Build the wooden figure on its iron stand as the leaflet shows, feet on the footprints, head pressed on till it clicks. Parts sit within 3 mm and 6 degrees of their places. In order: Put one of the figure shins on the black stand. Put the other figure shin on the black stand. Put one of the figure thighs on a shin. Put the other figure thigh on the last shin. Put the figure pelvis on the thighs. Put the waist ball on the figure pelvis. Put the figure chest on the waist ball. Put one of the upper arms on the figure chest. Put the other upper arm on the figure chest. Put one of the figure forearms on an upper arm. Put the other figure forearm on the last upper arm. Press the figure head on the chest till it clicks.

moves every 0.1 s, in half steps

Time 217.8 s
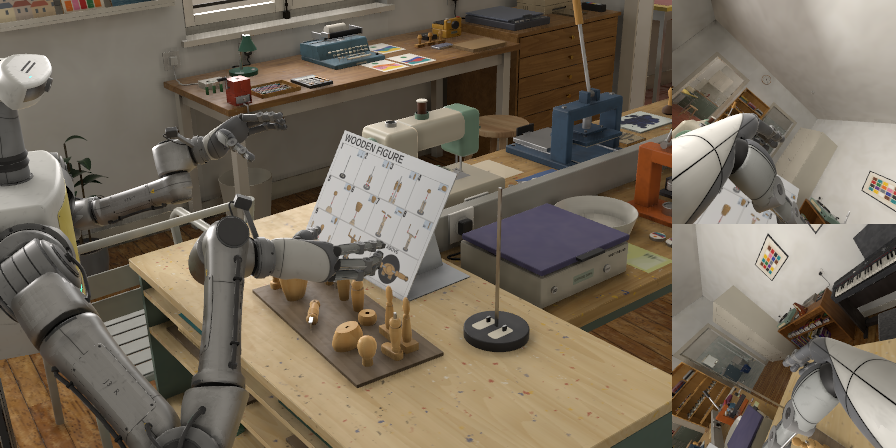C524 R496652579551515585584515447103t509490633i525612635m507613635r489613631e442687478 L450648711582502443448542426104t509510633i525388635m507387635r489387631e320701726

R498498498 L498498498
B504496497
B513487488
B523475478
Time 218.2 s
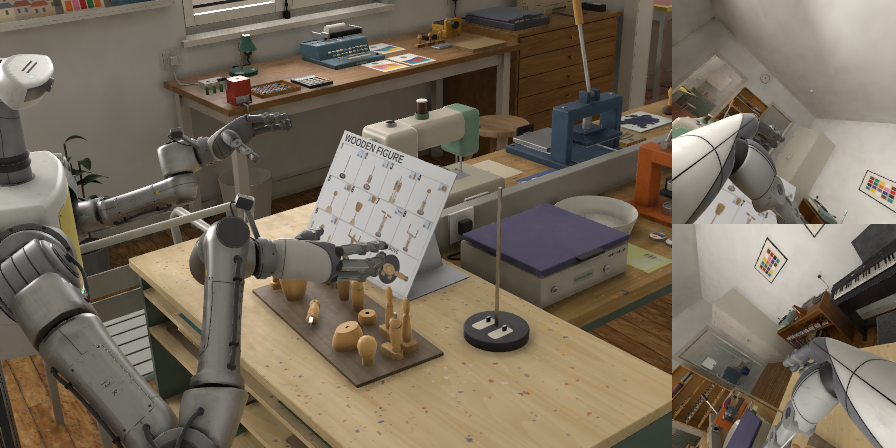C524 R498651575553515583582514445103t509490633i525612635m507613635r489613631e444687475 L456648707581502441446542427104t509510633i525388635m507387635r489387631e324701725

R509506491 B531466471
B534463469
B532466471
B524475478
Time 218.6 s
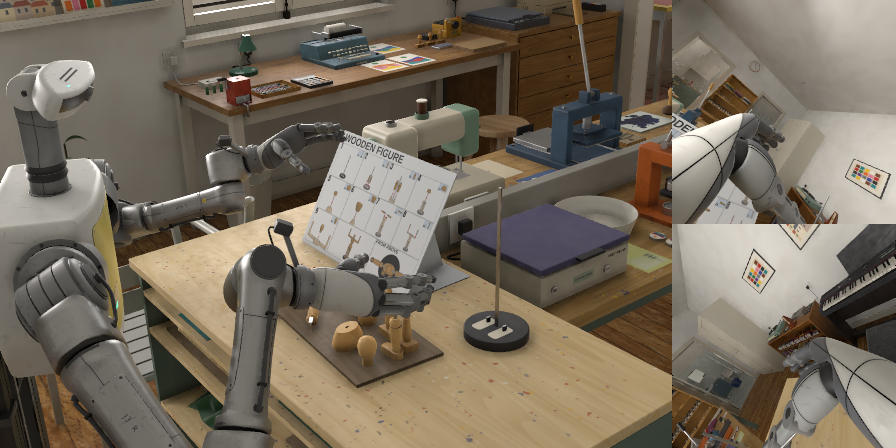C524 R516653549560515579577515438103t509490633i525612635m507613635r489613631e450687457 L485649685576503435440542432104t509510633i525388635m507387635r489387631e353701716

B512487488
hold
hold
hold
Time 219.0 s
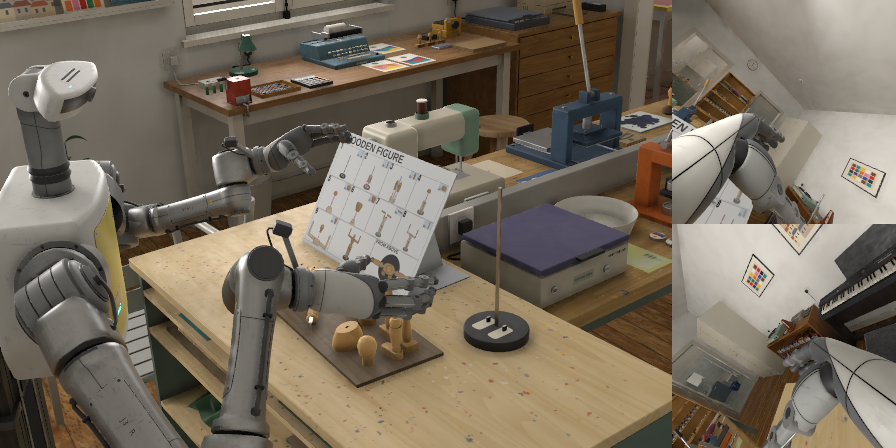C524 R515651547561515578577514437103t509490633i525612635m507613635r489613631e451687452 L486648683575502434439543433104t509510633i525388635m507387635r489387631e358701714

hold
hold
hold
hold
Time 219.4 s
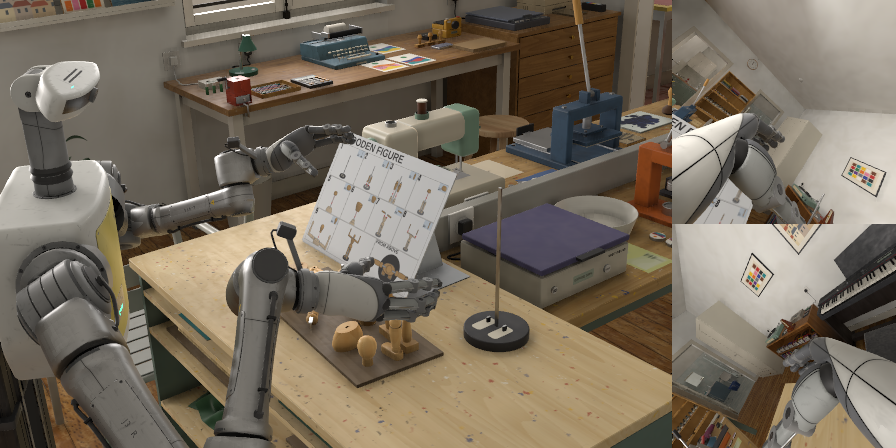C524 R516652546561515578577515437103t509490633i525612635m507613635r489613631e451687452 L487648683575502434439542433104t509510633i525388635m507387635r489387631e359701714

hold
hold
hold
E506502
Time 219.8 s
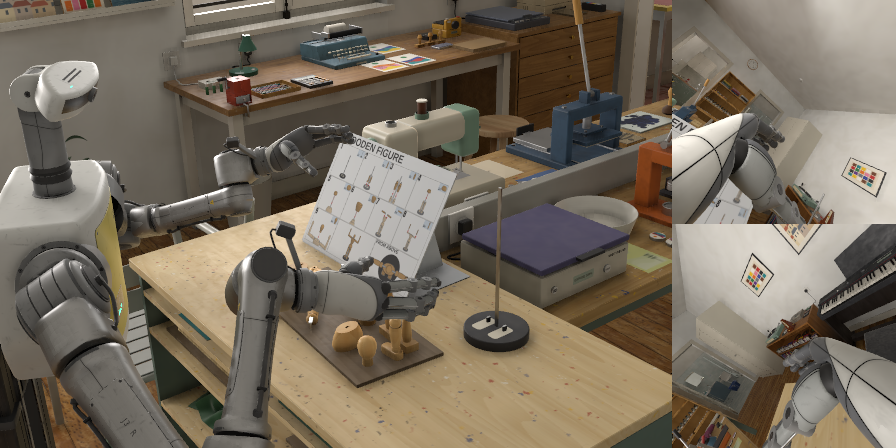C524 R516652547561515578577515437103t509490633i525612635m507613635r489613631e451687452 L487648683575502434439542433104t509510633i525388635m507387635r489387631e359701714

E527509
E558519
E589528
E605533
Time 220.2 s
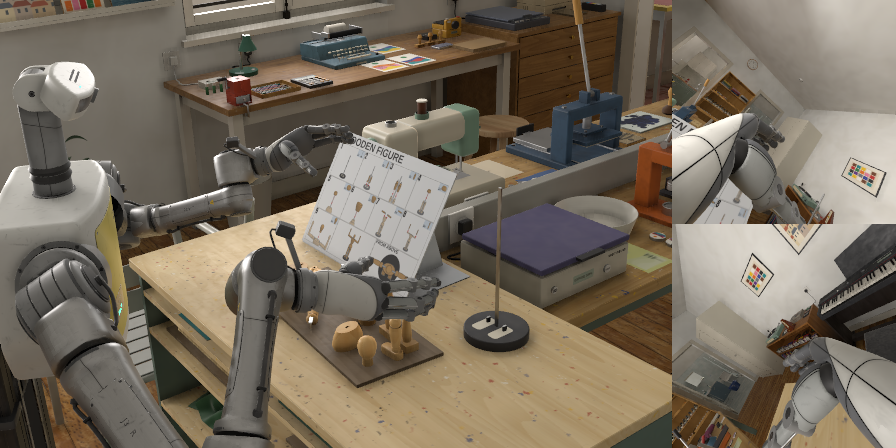C524 R516652547561515578577515437103t509490633i525612635m507613635r489613631e451687452 L487648683575502434439542433104t509510633i525388635m507387635r489387631e359701714

E599531
E573523
hold
hold
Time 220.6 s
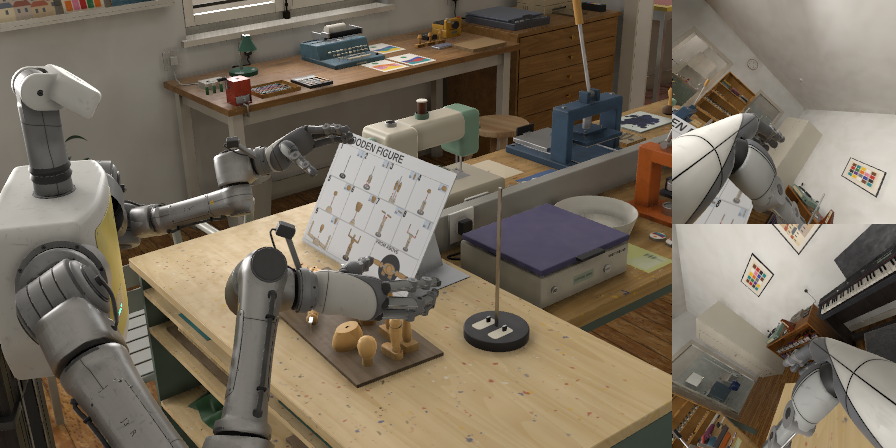C524 R516652547561515578577515437103t509490633i525612635m507613635r489613631e451687452 L487648683575502434439542433104t509510633i525388635m507387635r489387631e359701714

hold
hold
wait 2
L496494500
L487480506
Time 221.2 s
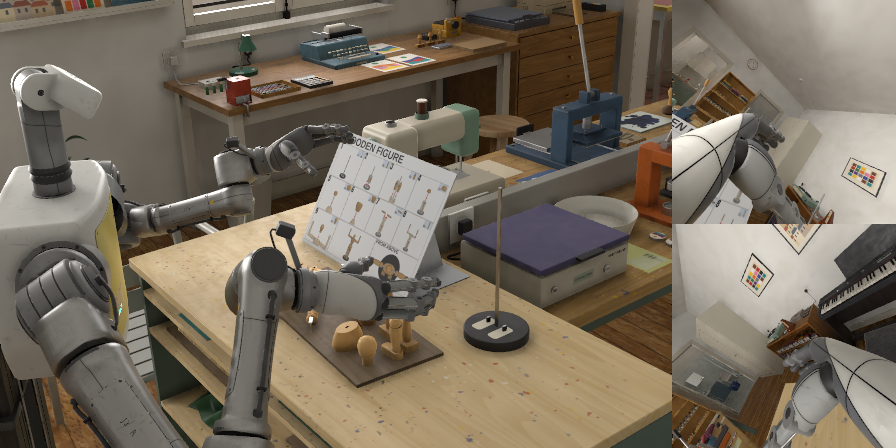C524 R516652547561515578577515437103t509490633i525612635m507613635r489613631e451687452 L487648683575502434439542433104t509510633i525388635m507387635r489387631e359700714

L474462514
L460442522
L451428525
L447420528
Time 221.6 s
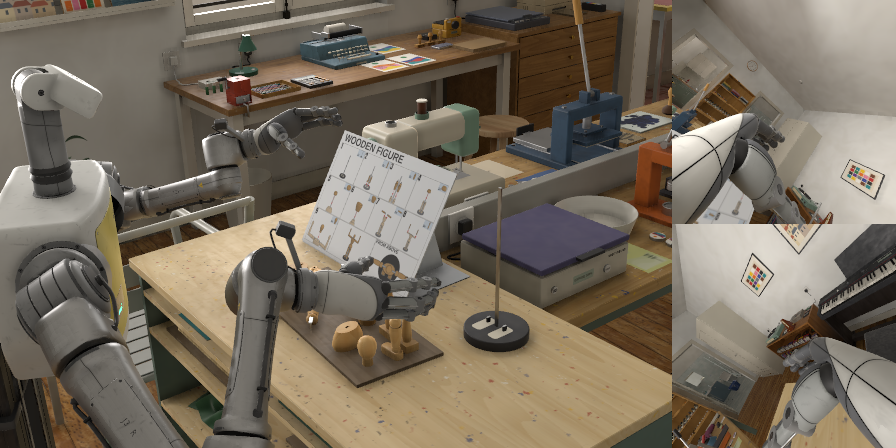C524 R516652547561515578577515438103t509490633i525612635m507613635r489613631e451687452 L480638688575503434439542433104t509510633i525388635m507387635r489387631e352690719

L447420528
L448422529
L452426527
L461440520
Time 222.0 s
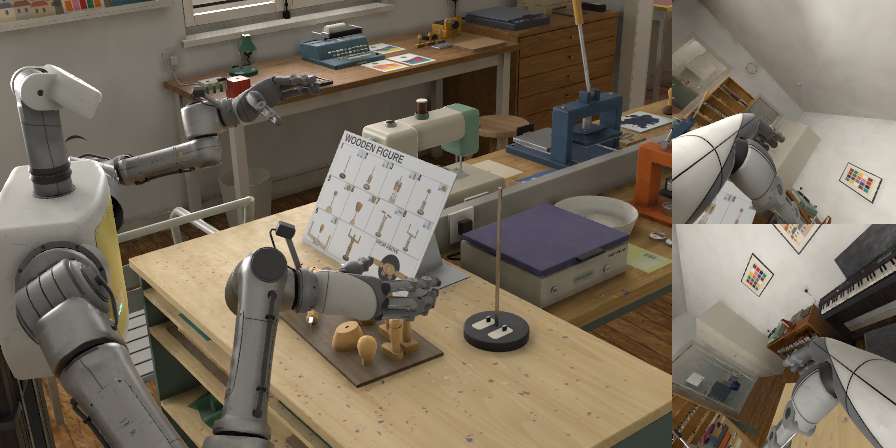C524 R516652547561515578577515438103t509490633i525612635m507613635r489613631e451687452 L469622694575503434439542433104t509510633i525388635m507387635r489387631e340673722

L471456515
L483476508
hold
hold
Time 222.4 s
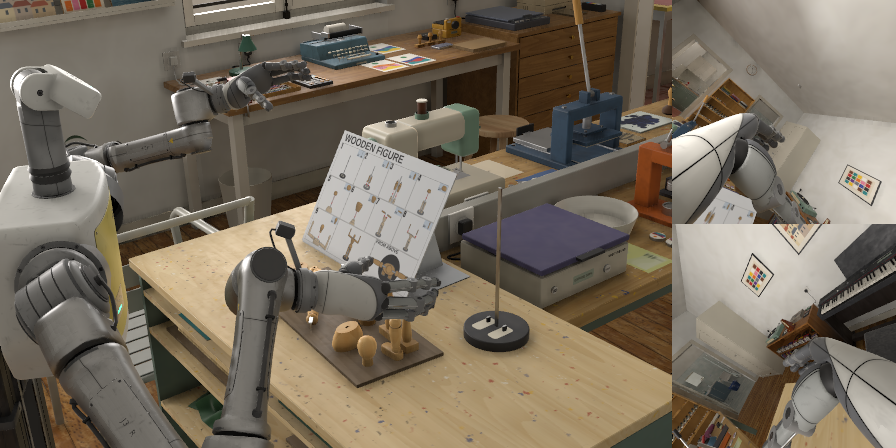C524 R516652547561515578577515437103t509490633i525612635m507613635r489613631e451687452 L465616696575503434439542433104t509510633i525388635m507387635r489387631e336667722

hold
hold
L497496498
L495496497
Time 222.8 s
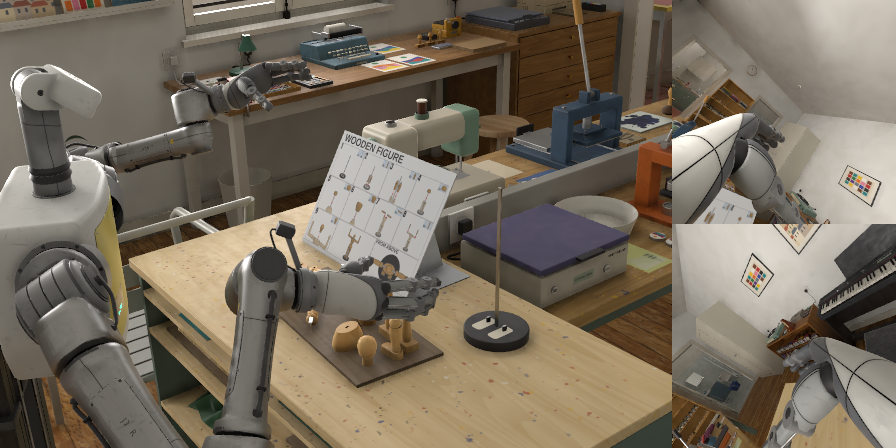C524 R516652547561515578577515437103t509490633i525612635m507613635r489613631e451687452 L465616696575502434439542433104t509510633i525388635m507387635r489387631e336668722

L495496497
hold
hold
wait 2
L499496494503502499500
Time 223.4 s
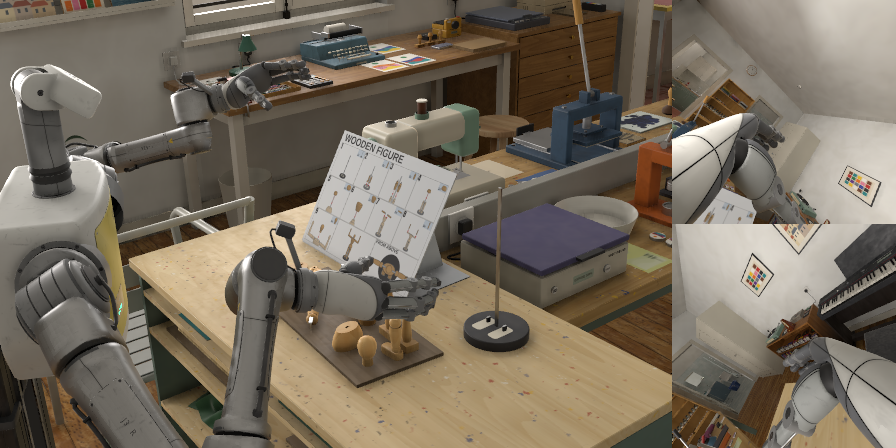C524 R516652547561515578577515437103t509490633i525612635m507613635r489613631e451687452 L465616696575502434439542433104t509510633i525388635m507387635r489387631e336668722

L499494487505504496500
L498494480509506494500
L500492474513508491500
L502490468518510490500
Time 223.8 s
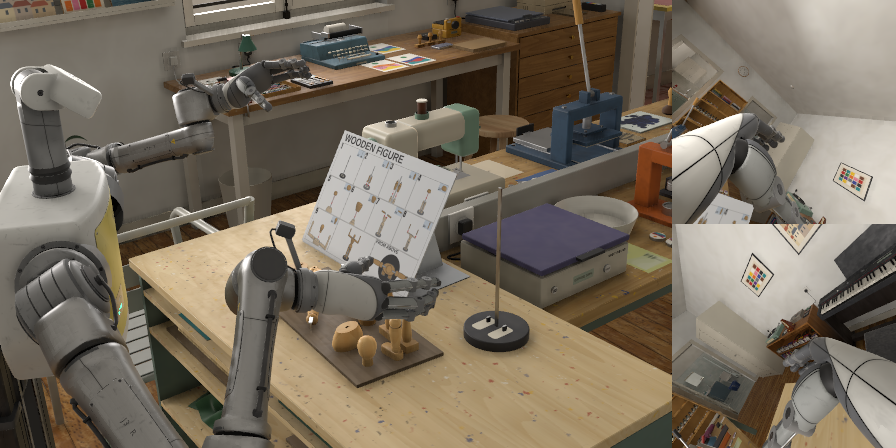C524 R516652547561515578577515437103t509490633i525612635m507613635r489613631e451687452 L465615692572504431438549438104t509510633i525388635m507387635r489387631e338668723

L500488460523512486500
L497488453525514483500
L497488446529516481500
L496490438535518479500
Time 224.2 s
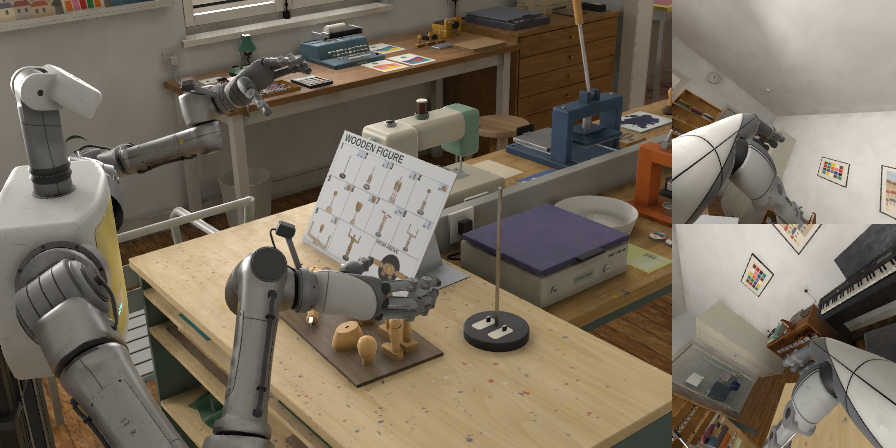C524 R516652547561515578577515437103t509490633i525612635m507613635r489613631e451687452 L465613683566509425440566455104t509510633i525388635m507387635r489387631e344670724

L495492433539520475500e552508512
L492496426542522472500
L492502424545524470500
L487508420549526467500
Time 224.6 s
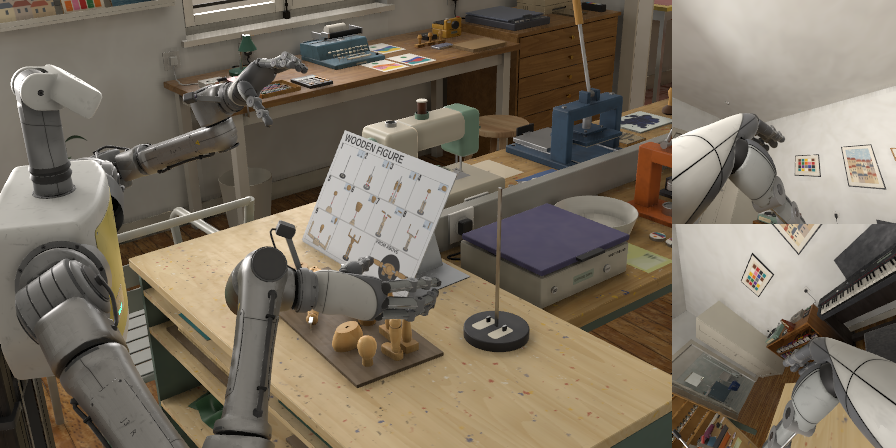C524 R516652547561515578577515437103t509490633i525612635m507613635r489613631e451687453 L464613668557521421450586486104t509510633i525388635m506387635r489387631e355672727

L484514417553526465500e567498510
L483522415555528462500e573496508
L483530418559530459500e578490507
L484538424563532457500e577482509
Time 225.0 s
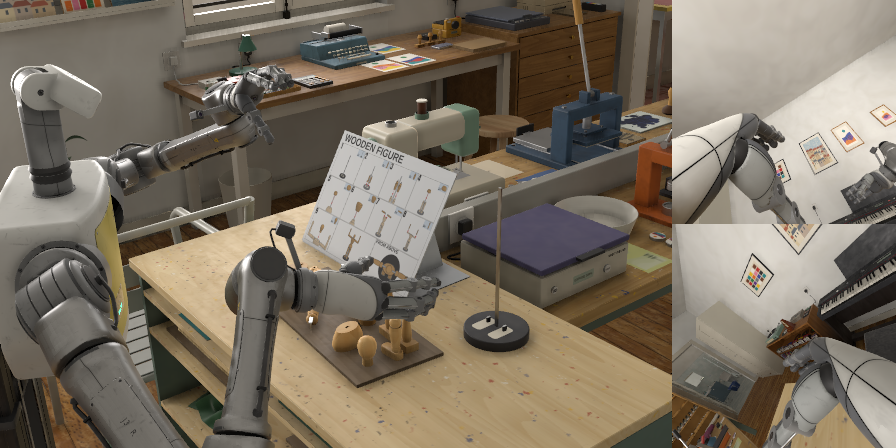C524 R516652547561515578577515437103t509490633i525612635m507613635r489613631e451687453 L461619650550538422477592530104t509510633i525388635m506387635r489387631e369671728

L486546429567532455500e581476507
L488554438568534453500e583470503
L488560448571536452500e579464503
L493566462572538453500e578456500
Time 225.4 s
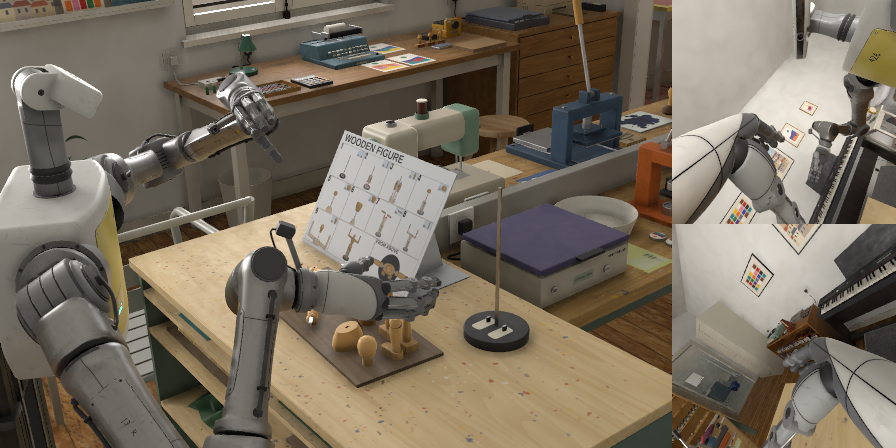C524 R516652547561515578576515437103t509490633i525612635m507613635r489613631e451687453 L459631638549557434518568571104t509510633i525388635m506387635r489387631e385666729

L501568477575538453500e578448497
L508566491578540455500e576442496
L513560506578540459500e577436490
L518552516576540463500e571438488
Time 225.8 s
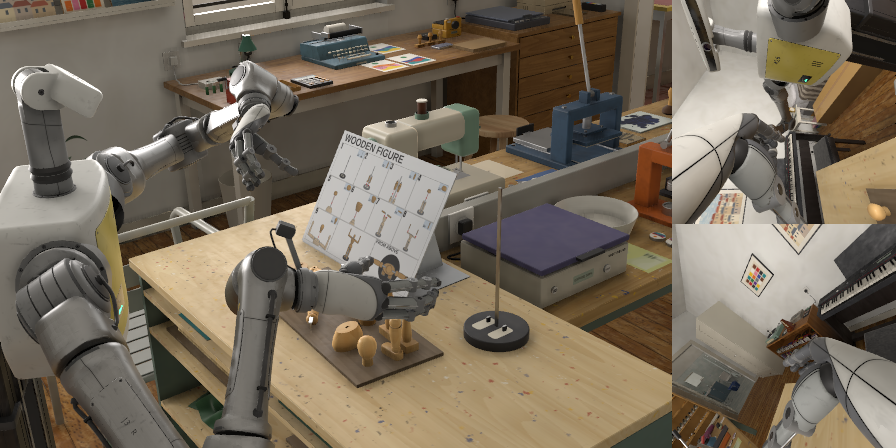C524 R516652547561515578576515437103t509490633i525612635m507613635r489613631e451687452 L462646636554571455555511583104t509510633i525388635m506387635r489387631e401655729

L520542517571540467500e570430483
L520530510565538473500e568430482
L517520499559538478500e568428475
L513516487552538481500e567430469
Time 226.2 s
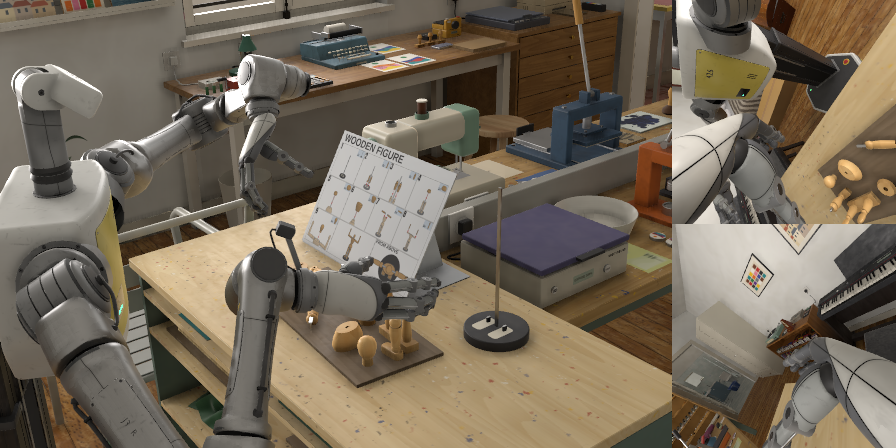C524 R516652547561515578576515437103t509490633i525612635m507613635r489613631e451687452 L466654639560576474573462557104t509510633i525388635m506387635r489387631e414641725

L508512479546538484500e559426467
L504512474545538486500e552420467
L502508478544536487500e548418462
L501506484542534489500e542422460
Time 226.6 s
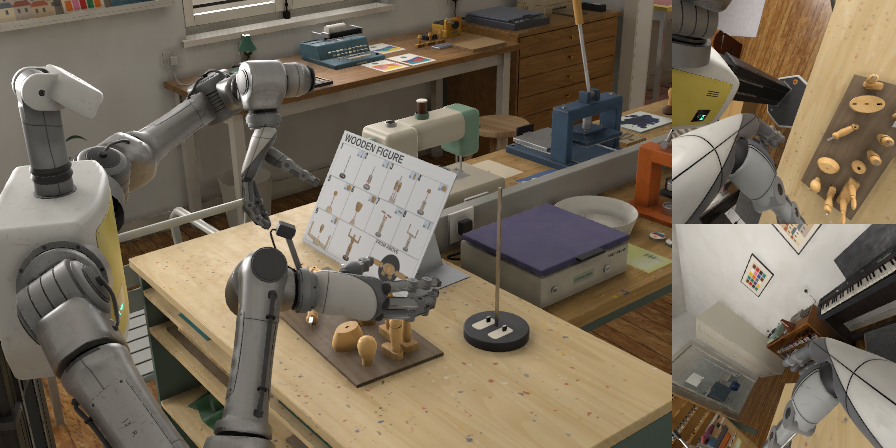C524 R516652547561515578577515437103t509490633i525612635m507613635r489613631e451687452 L469657635562577483578441519104t509510633i525388635m506387635r489387631e425625718

L501502491542534489500e533420459
L503500499544532490500e523410456
L502496508544528490500e513412456
L500490514544526490500e506416457
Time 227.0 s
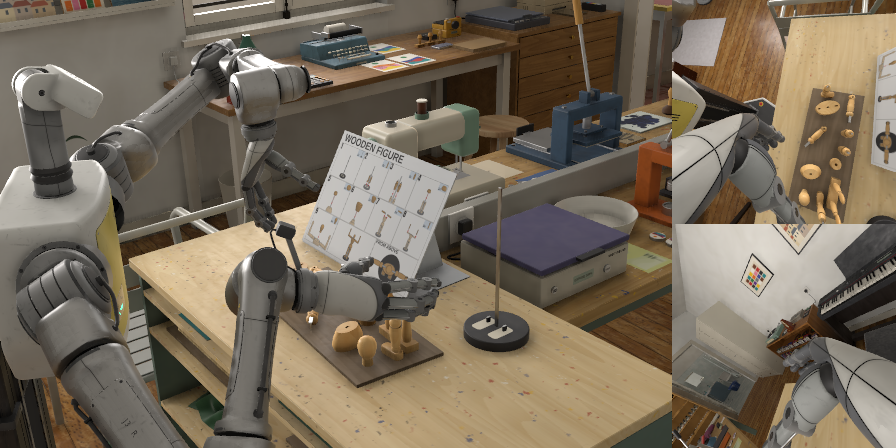C524 R516652546561515578577515437103t509490633i525612635m507613635r489613631e451687452 L470657635565576492574435481104t509510633i525388635m506387635r489387631e430607709

L500484522543524492500e500418455
L502480527543520492500e493418455
L501476532542516494500e487420454
L499472535542514494500e483426456
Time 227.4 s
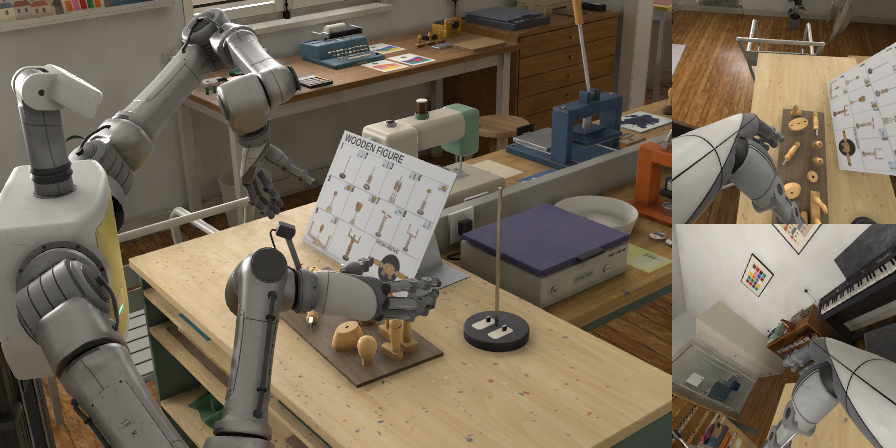C524 R516652546561515578577515437103t509490633i525612635m507613635r489613631e451687452 L471654641569573505565442450104t509510633i525388635m506387635r489387631e428589700

L497470538541510495500e477430457
L494470543540504497500e476436459
L489472550536498499500e471442463
L485476557532492502500e470448469
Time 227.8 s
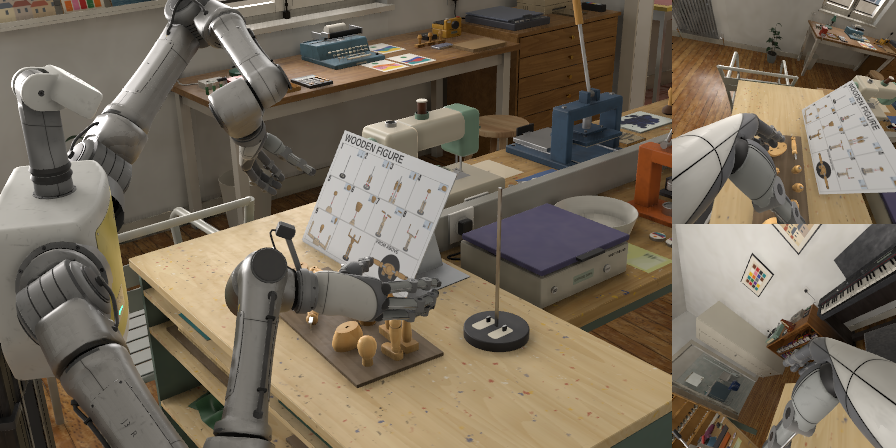C524 R516652546561515578577515437103t509490633i525612635m507613635r489613631e451687452 L470647651571567522561458433104t509510633i525388635m506387635r489387631e422575692

L480486558527484503500e477460473
L476494560521478501500e480470480
L472500558515476502500e481478485
L470504554512474503500e490486489
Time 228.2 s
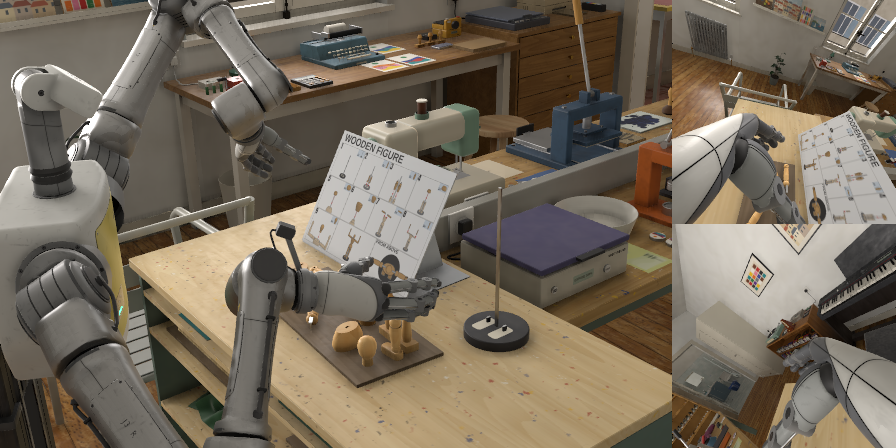C524 R516652546561515578577515437103t509490633i525612635m507613635r489613631e451687452 L466645664565564541570470435104t509510633i525388635m506387635r489387631e416568689

L469508549511472502500e496492491
L472510544508474503500e497494493
L473508539508476503500e499496494
L474506533506480502500e500498496
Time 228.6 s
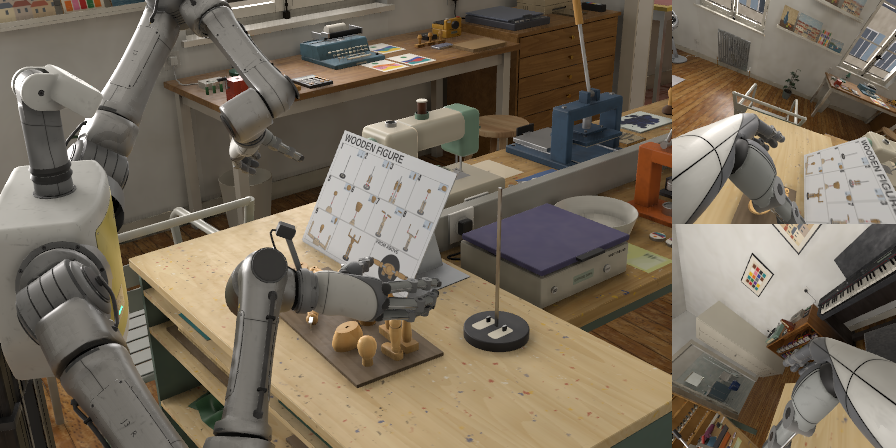C524 R516652546561515578577515437103t509490633i525612635m507613635r489613631e451687452 L459647674555561556581475447104t509510633i525388635m506387635r489387631e414566688

L478506527504484500500e501500498
L484504518503488502500e504500498
L488502511502490501500e504500498
L493500507
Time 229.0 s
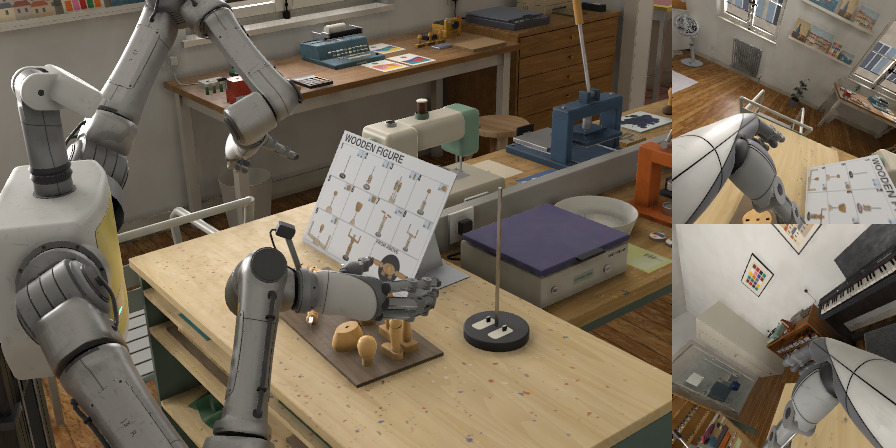C524 R516652546561515578577515437103t509490633i525612635m507613635r489613631e451687452 L456648679549560563586477454104t509510633i525388635m506387635r489387631e414566688

hold
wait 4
L497500501
hold
L499500502
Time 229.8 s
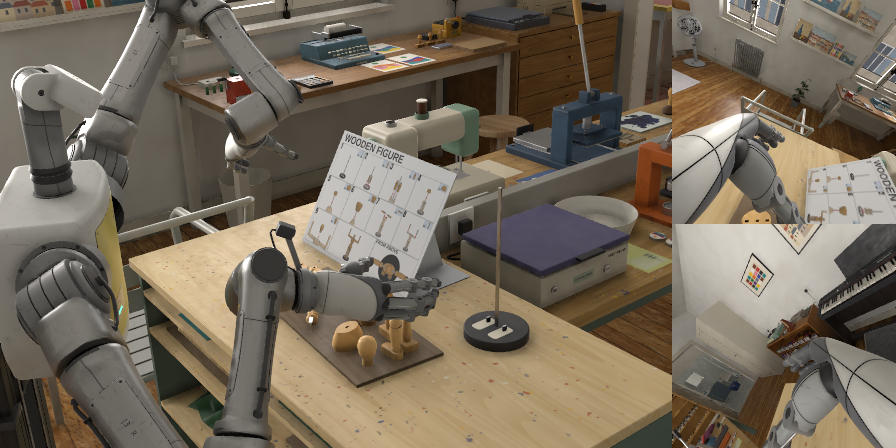C524 R516652546561515578577515437103t509490633i525612635m507613635r489613631e451687452 L456648679549560563586477455104t509510633i525388635m506387635r489387631e413566688

hold
hold
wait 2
Lr499514501
Lr499542493
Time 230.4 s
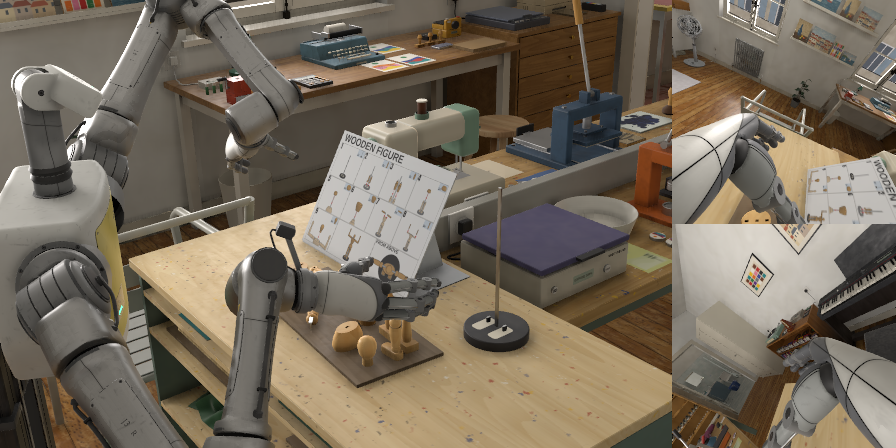C524 R516652546561515578577515437103t509490633i525612635m507613635r489613631e451687452 L456648679549560563586477455104t509510633i525388635m506387635r488390632e414566688

Li501500500r500564464
Lr501550446
Lr502524455
hold
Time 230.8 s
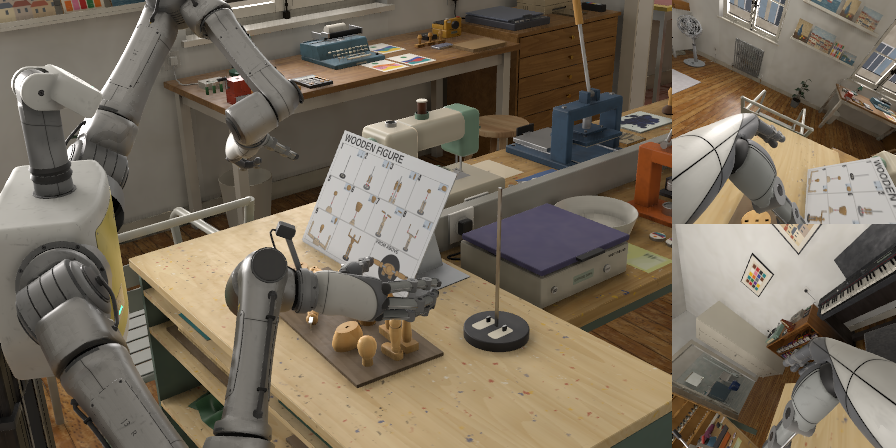C524 R516652546561515578577515437103t509490633i525612635m507613635r489613631e451687452 L456648679549560563586477455104t509510633i526388635m506387635r489456581e414566688

Lr501501493
Lt500497501i500501501m500501500r500500494
L497510501499494502500t501494501i500505501m500504500
L497526501495488504500t501491501i500508501m500508500
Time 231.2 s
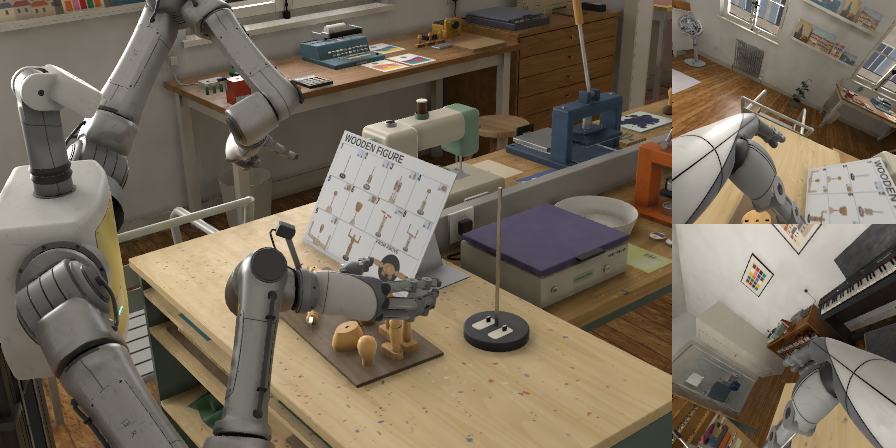C524 R516652546561515578577515437103t509490633i525612635m507613635r489613631e451687452 L456649679548561564587477456101t509507634i526391636m506389635r489457572e414567688

L500546500491482506500t502490500i500509500m500510500
L502562501487476509500t502491499m500510500
L503570502486472510500t501491500m500510500
L503572502485470509500t501491500i500503499m500511500e550558522
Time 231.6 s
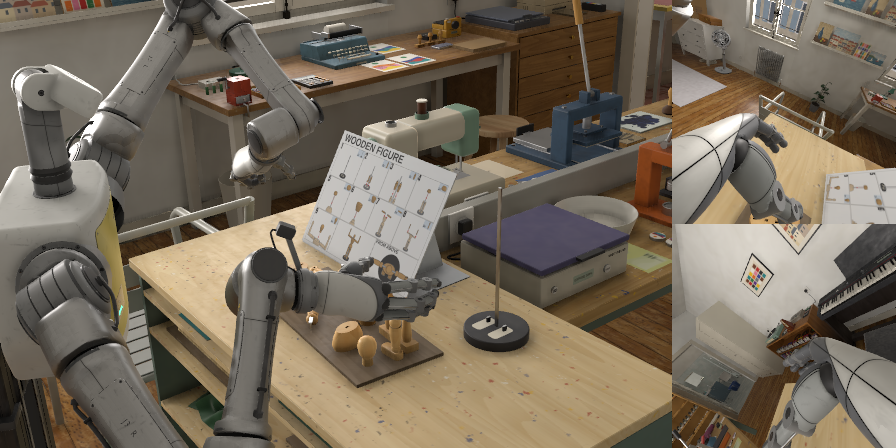C524 R516652546561515578577515437103t509490633i525612635m507613635r489613631e451687452 L456661679533568566594480473078t511495634i526400636m506402635r489457571e424573688

L502572501485470509500t502490500i500507499m500511500e546564529
L501572503484472511500t502490500i500510500m500511500
L501574503484472511500t502490500i500510500m500511500e537568531
L501574503485470509500t502491500i500510500m500510500e532576535
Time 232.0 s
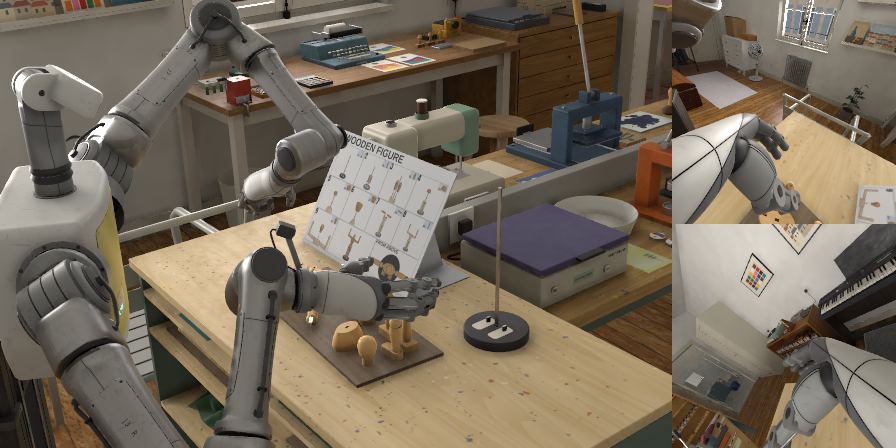C524 R516652546561515578577515437103t509490633i525612635m507613635r489613631e451687452 L456677679513577563599486497053t513483634i526410636m506416635r489457571e433587694

L502574504483470508500t500497500i500510500m500505500
L502572504483472508500t500498500i500505500m500503500e523568527
L502570501485472509500t500498500i500505500e517574532
L502568501485472509500t500496499m500503499e516574527
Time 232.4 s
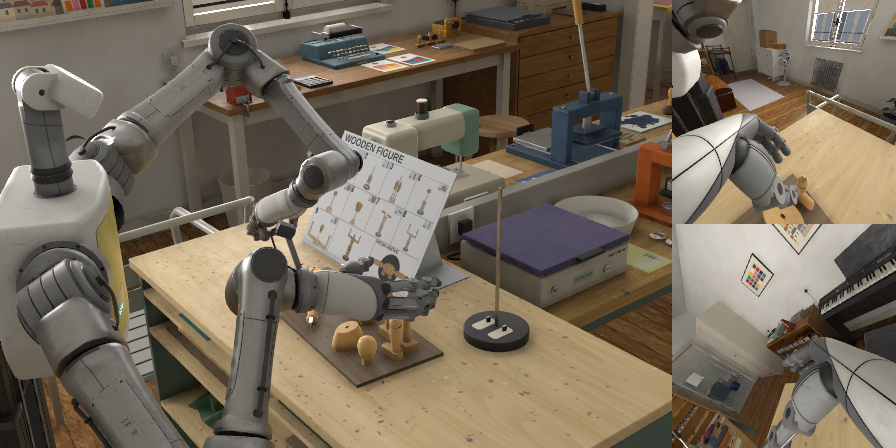C524 R516652546561515578577515437103t509490633i525612635m507613635r489613631e451687452 L456693680494583555598494520041t514478634i525419636m506422635r489457571e438602701

L501558503487478506500t500501500i500501500m501500500
L501542503491484504500t500501500i500501500
L497522501494492501500t500492499i500505499m500504499r500499499
L498506499497496501500t500499500i500502500m499500500r500499500
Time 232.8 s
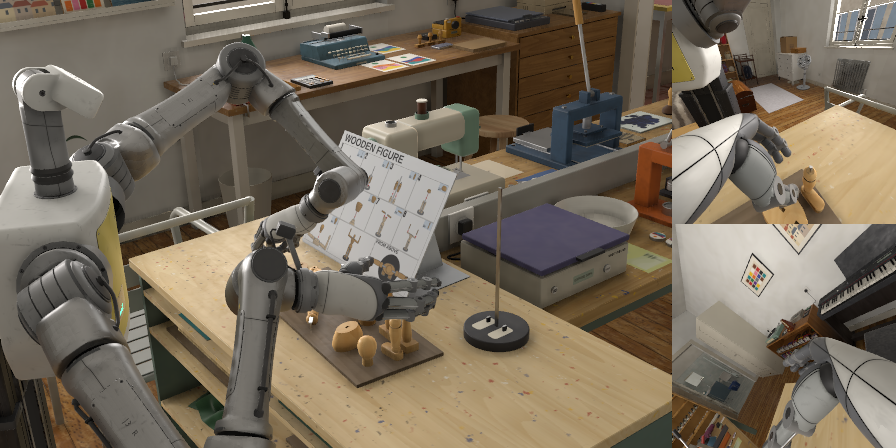C524 R516652547561515578577515437103t509490633i525612635m507613635r489613631e451687452 L456703680484586548595500532037t514476634i525423635m507423635r489457571e439610703

L498500499m500499500r500500501
hold
Li500501500m500500501
L494512510t500497501i500502500m500503501
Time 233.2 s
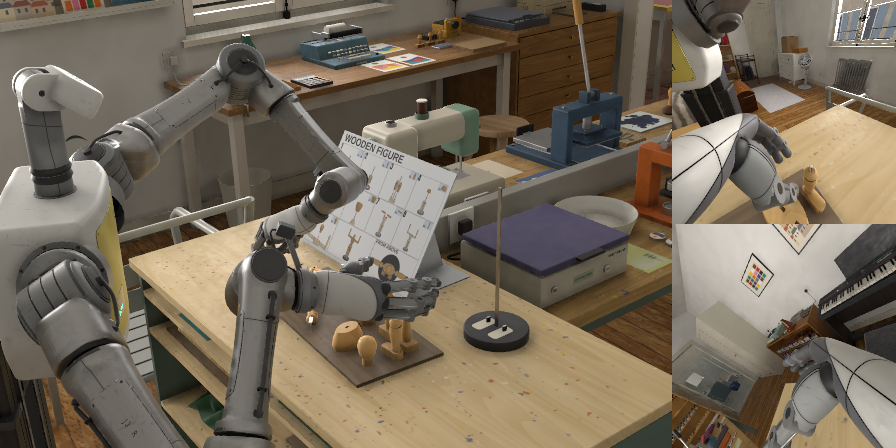C524 R516652546561515578577515437103t509490633i525612635m507613635r489613631e451687452 L456703680483587547594500533037t514476634i526423636m507423635r489457572e439611704

L489530524t500496500i500503500m500502500r500500499
L487538532t500500501i500501500e489538524
L488536530t500499500m500501500e489540524
L489532529m500501500
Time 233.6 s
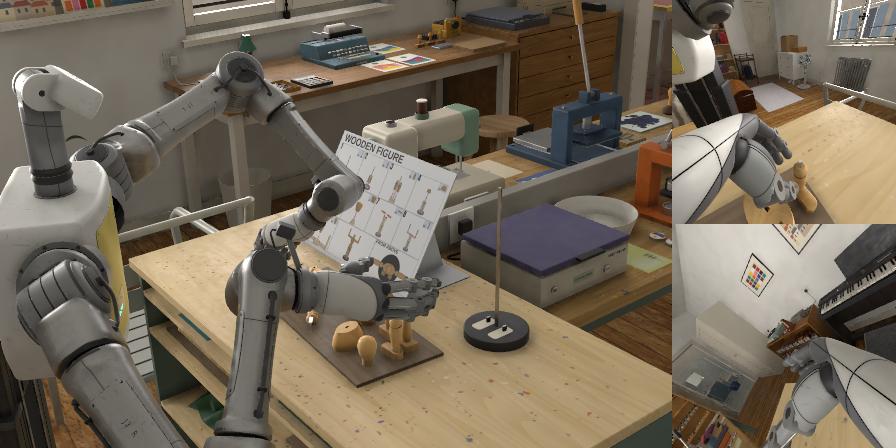C524 R516652547561515578577515437103t509490633i525612635m507613635r489613631e451687452 L454710685483587547594500533033t514474635i526426636m507425635r489457571e437617708

L491528522r500500501
L493518515
hold
hold
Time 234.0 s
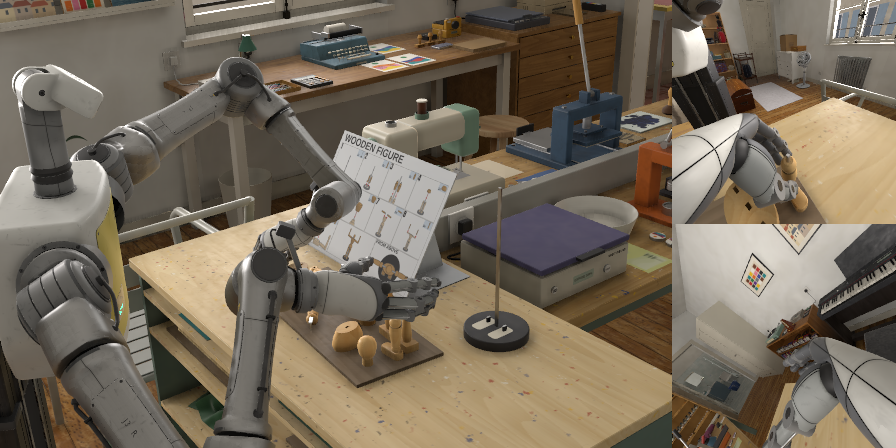C524 R516652547561515578577515437103t509490633i525612635m507613635r489613631e451687452 L453715689483587547594500533032t515473634i526425636m507426635r489457572e436619709

Lt500499500i500501500m500501500
Lt501495500i500505500m500504500
Lt501495500m500505500
Lt501495500i500506500m500505500
Lt501496500i500506500m500505500
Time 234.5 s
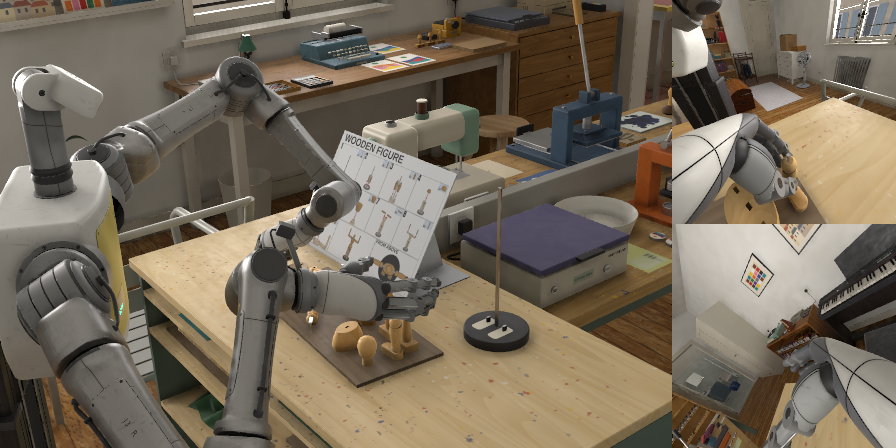C524 R516652547561515578577515437103t509490633i525612635m507613635r489613631e451687452 L453715689484587547594500533022t515468634i526431636m507431635r489457572e436619709

Lt501496500i500506500m500505500
Lt500500499i500501500m500505500
Lt500498499i500503499m500501499
Lt501490497i499506498m500503498r500500498
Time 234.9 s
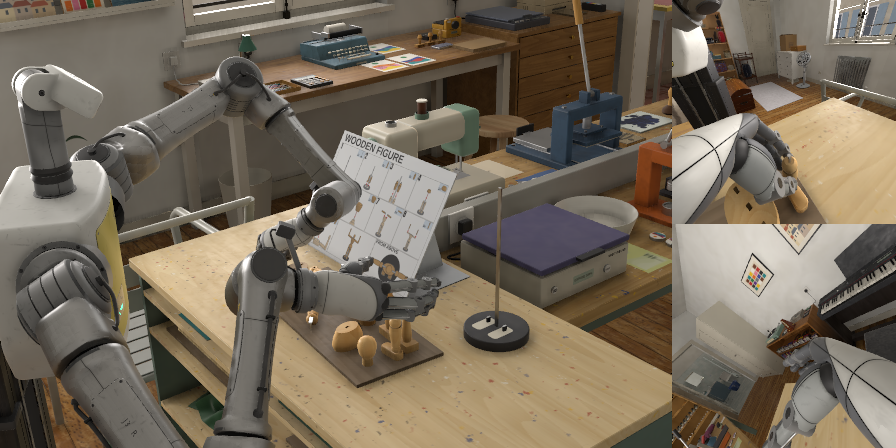C524 R516652547561515578577515437103t509490633i525612635m507613635r489613631e451687452 L453714689484587547594500533018t515468634i526433636m507435636r489457572e436619709

Lt502484496i499508498m500504498r500500497
Lt501485496r500500497
Lt501486496i498509497m500505498r500500497
Lt501487496r500500497
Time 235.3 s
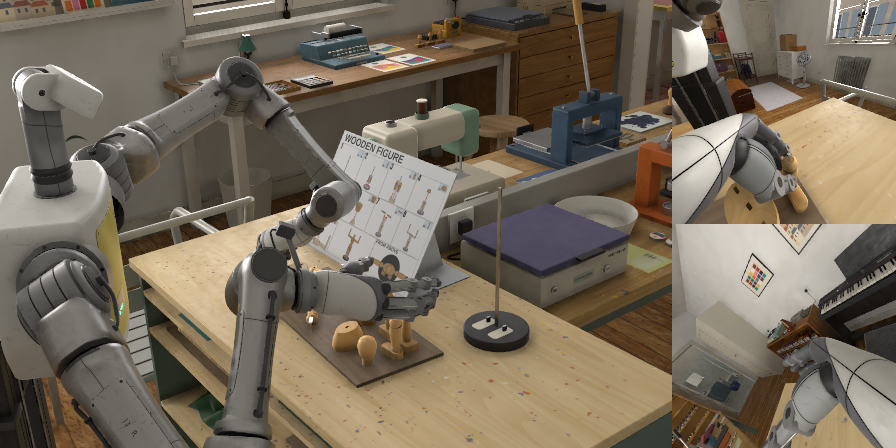C524 R516652547561515578577515437103t509490633i525612635m507613635r489613631e451687452 L453714689484587547594500533015t516466634i526433636m507435635r489457568e436619709

Lt501487497r500500497
Lt501487496m499505498r500500497
L497498501t501486496r500499497
L497480501t501486496r500499497
